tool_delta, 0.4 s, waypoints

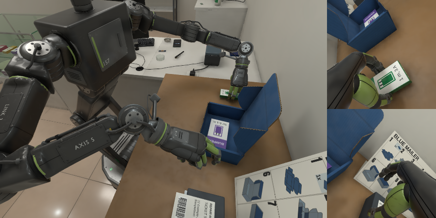R 73 430 216, 29 95 -11, 94 -31 -17, 73, tips 15 3 125, 24 91 126, 6 90 125, -10 40 66, -22 39 59. L 330 582 660, -1 100 0, 31 0 95, 48, tips 15 -15 124, 23 -78 125, 7 -78 125, -10 -42 56, -22 -42 51. Base. Camera 609, -4 72 69, 100 6 0

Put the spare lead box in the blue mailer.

R500500500500500500501t500500500i500499500m499500500r500500500l500500500 L530483440500500486485t503460488i498521496m499521494r500500500l501501501 B500500500
